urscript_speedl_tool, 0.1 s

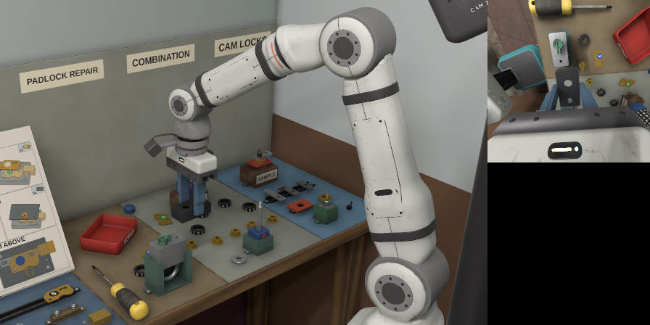R -87 634 1199, 0 100 0, -65 0 76, 40. Base. Camera 792, 1 41 91, 100 -3 0

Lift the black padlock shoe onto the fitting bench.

speedl(in_tool([-0.116, 0.021, 0.110, 0.00, 0.00, 0.00]), a=5)
rq_move(173)
set_base([0.000, 0.000, 0.00])
